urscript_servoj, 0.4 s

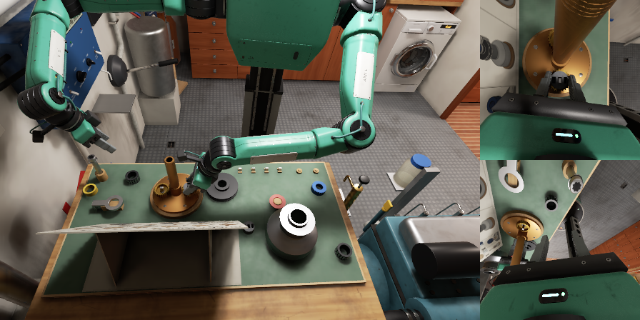R joints 92 79 -109 97 -69 84 -118, 457 -484 1095, -28 31 -91, -74 -67 0, 48. L joints 58 0 -87 79 -114 56 -14, 501 -239 975, -1 -53 -85, -100 1 1, 35. Torso joints 835. Base. Camera 980 -78 1685, -65 0 -76, -7 100 6
servoj([1.6095, 1.3707, -1.8970, 1.6883, -1.2042, 1.4740, -2.0633]) # right
rq_move(144) # right
servoj([1.0134, 0.0040, -1.5108, 1.3781, -1.9927, 0.9745, -0.2529]) # left
rq_move(173) # left
set_torso([0.835])
set_base([0.000, 0.000, 0.0000])

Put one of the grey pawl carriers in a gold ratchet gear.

servoj([1.6090, 1.3696, -1.8972, 1.6860, -1.2035, 1.4740, -2.0648]) # right
servoj([1.0100, 0.0016, -1.5124, 1.3702, -1.9945, 0.9686, -0.2582]) # left
rq_move(150) # left
set_base([0.000, 0.000, 0.0002])
